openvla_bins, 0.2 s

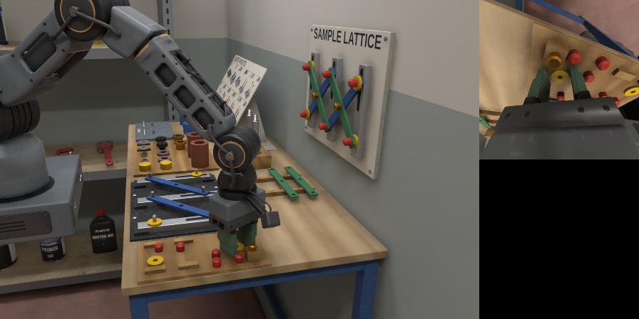R -4 157 781, 0 94 34, -73 24 -65, 37. Base. Camera 440, 0 -94 -34

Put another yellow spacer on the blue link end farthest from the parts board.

128 130 129 128 128 128 99 128 128 128
